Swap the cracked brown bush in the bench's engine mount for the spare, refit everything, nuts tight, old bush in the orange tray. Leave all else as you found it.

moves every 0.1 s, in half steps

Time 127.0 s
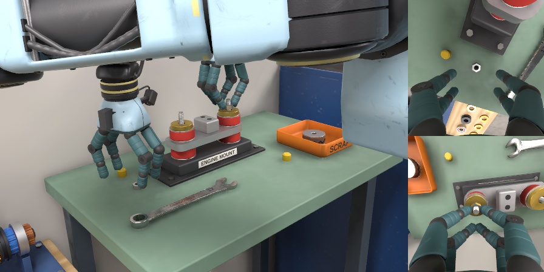C520 R508558461500600500416500445012t518486630i519515631m481506630r481493630e582483462 L464576416500600501587500450066t518542630i519459631m481459631r481541631e452509341

R508500503500542500500
R504500499500512500500
hold
hold
Rt500503499i499494498m500496498r500504498
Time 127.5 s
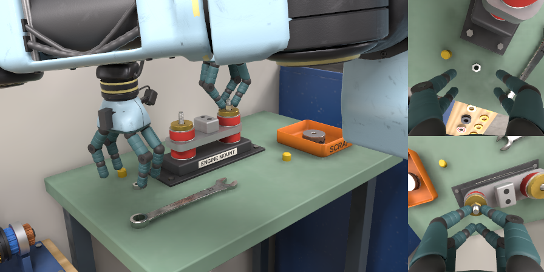C520 R508558462500600500408500462012t518486630i519515631m481506630r481493630e582482462 L465576416500600501587500450066t518542630i519459631m481459631r481541631e452509341

R502500498500490500500t500501499i500498499m500499499r500501499
R495500495500450500500t500499500i500501500m500501500r500499500
R490500489500404500500t500497500i500503500m500503500r500497500
R488500486500374500500t500495500i500505500m500505500r500495500
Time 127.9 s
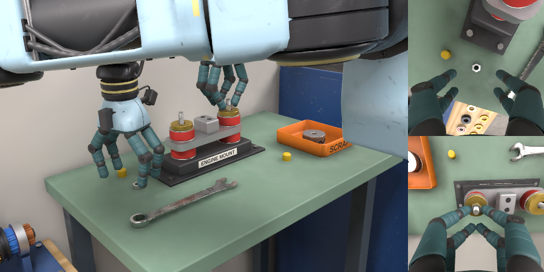C520 R507558461500600500428500431017t518484630i519517631m481508630r481491630e582483462 L465576416500600501587500450066t518542630i519459631m481459631r481541631e452509341

R489500481500364500500
R495500479500360500500
R499498476500360502500t500501500i500499500m500508500r500493500
R505498477500360502500t500501501i500499500m500507501r500493501
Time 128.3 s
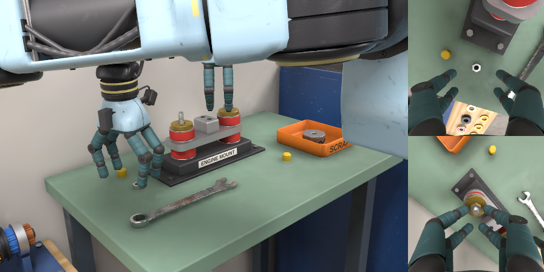C520 R506558457500600500506500400022t518481630i519520631m481514630r481486630e580486462 L464576416500600501587500450066t518542630i519459631m481459631r481541631e452509341

R509498478500360500500m500507501e503508504
R513500480500360500500t500500501e507506505
R515500482500362500500e511506506
R518500485500362500500e513510508
